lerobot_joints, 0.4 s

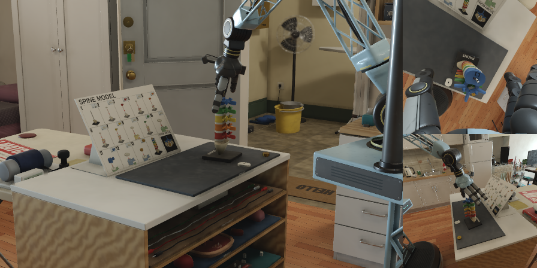R joints -32 26 -35 103 27 42 33, 763 69 240, 27 6 -96, 63 -77 13, 152, tips 0 -93 176, 30 125 157, 0 91 178, -30 125 157. Torso joints 477. Base. Camera -864 1511 638, 75 -62 -24, -64 -77 0
{"j1.pos": -32.1, "j2.pos": 26.4, "j3.pos": -35.3, "j4.pos": 103.1, "j5.pos": 27.3, "j6.pos": 41.8, "j7.pos": 32.9, "grip.pos": 100, "thumb_x.pos": 0.0, "thumb_y.pos": -93.3, "thumb_z.pos": 175.6, "index_x.pos": 30.3, "index_y.pos": 124.7, "index_z.pos": 157.0, "middle_x.pos": 0.0, "middle_y.pos": 90.6, "middle_z.pos": 178.3, "ring_x.pos": -30.3, "ring_y.pos": 125.0, "ring_z.pos": 156.7, "t1.pos": 476.6, "forward.pos": 0.0, "left.pos": 0.0, "turn_left.pos": 0.0}

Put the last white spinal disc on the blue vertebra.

{"j1.pos": -28.7, "j2.pos": 23.5, "j3.pos": -27.1, "j4.pos": 107.1, "j5.pos": 20.4, "j6.pos": 35.2, "j7.pos": 6.1, "grip.pos": 99, "thumb_x.pos": 0.0, "thumb_y.pos": -86.9, "thumb_z.pos": 176.3, "index_x.pos": 30.3, "index_y.pos": 124.8, "index_z.pos": 156.4, "middle_x.pos": 0.0, "middle_y.pos": 85.4, "middle_z.pos": 178.0, "ring_x.pos": -30.3, "ring_y.pos": 124.4, "ring_z.pos": 156.8, "t1.pos": 476.6, "forward.pos": -0.2, "left.pos": 0.0, "turn_left.pos": 0.0}
